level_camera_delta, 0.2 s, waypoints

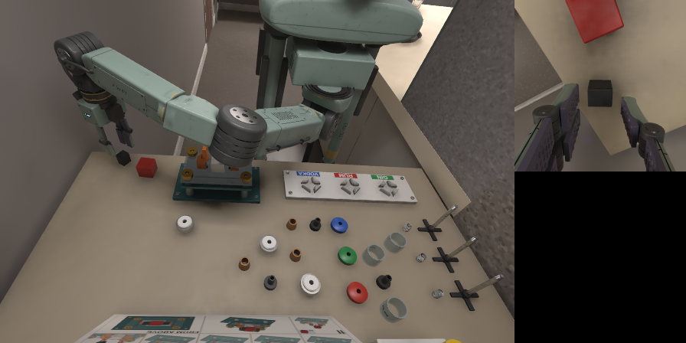R -333 502 537, 0 100 0, -46 0 -89, 40. Base. Camera 571, 7 73 68, 100 -9 0

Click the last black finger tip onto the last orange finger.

R500502500500500500500
